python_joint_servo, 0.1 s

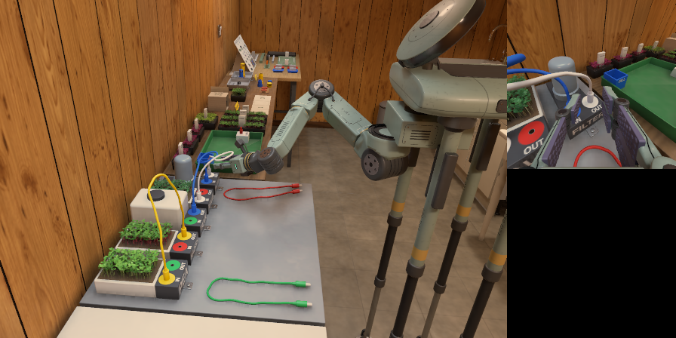R joints 60 112 -103 130 -146 92 115, 777 -122 116, 75 -55 -36, -59 -81 2, 34. Torso joints 619. Base. Camera 560 1157 751, 7 -89 -45, -100 -9 2
arm.servo_j([1.045, 1.961, -1.804, 2.271, -2.553, 1.598, 2.014])
arm.gripper.move(0.034)
torso.move(0.619)
base.move(0.000, 0.000, 0.000)

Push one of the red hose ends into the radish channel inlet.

arm.servo_j([1.199, 1.911, -1.512, 2.313, -2.193, 1.573, 1.667])
torso.move(0.618)
